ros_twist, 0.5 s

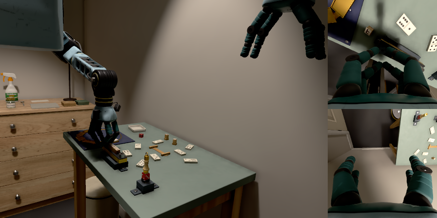R 462 -359 381, 0 0 -100, 0 100 0, 112, tips 19 -66 131, 19 66 131, -19 66 131, -19 -66 131. L 292 131 58, 0 0 -100, 51 -86 0, 12, tips 19 14 131, 19 -14 131, -19 -6 128, -19 7 128. Base. Camera 7 -599 343, 58 79 -20, 81 -58 6

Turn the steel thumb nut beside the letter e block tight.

right_twist: {linear: {x: 0.000, y: 0.000, z: 0.000}, angular: {x: 0.00, y: 0.00, z: 0.00}}
right_gripper: {position: 0.112}
right_thumb: {thumb_x: 0.000, thumb_y: 0.000, thumb_z: 0.000}
right_index: {index_x: 0.000, index_y: 0.000, index_z: 0.000}
right_middle: {middle_x: 0.000, middle_y: 0.000, middle_z: 0.000}
right_ring: {ring_x: 0.000, ring_y: 0.000, ring_z: 0.000}
left_twist: {linear: {x: 0.001, y: 0.036, z: 0.001}, angular: {x: 0.00, y: 0.00, z: -1.99}}
left_gripper: {position: 0.000}
left_thumb: {thumb_x: 0.000, thumb_y: 0.005, thumb_z: 0.004}
left_index: {index_x: 0.000, index_y: -0.009, index_z: 0.008}
left_middle: {middle_x: 0.000, middle_y: -0.010, middle_z: 0.008}
left_ring: {ring_x: 0.000, ring_y: 0.011, ring_z: 0.006}
cmd_vel: {linear: {x: 0.000, y: 0.000}, angular: {z: 0.000}}
